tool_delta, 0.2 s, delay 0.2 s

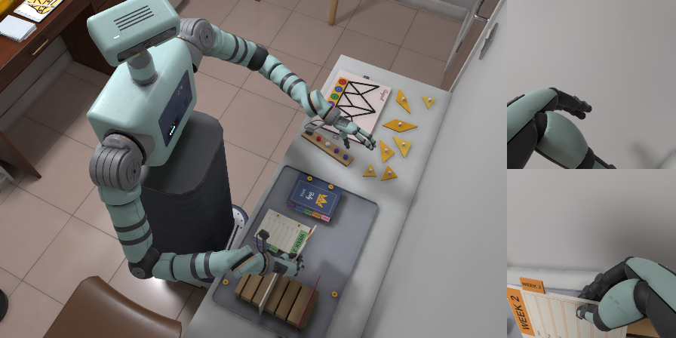R 104 1250 420, 41 68 61, 78 9 -62, 0, tips 12 34 104, 20 45 105, 6 45 105. L 321 1211 775, 53 75 -39, -61 66 44, 81, tips 13 10 103, 18 -89 104, 3 -90 105. Base. Camera 1438, -1 87 50, 100 2 0

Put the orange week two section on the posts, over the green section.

R525479528502515526500t505533479i495481490m497484490 L500500500
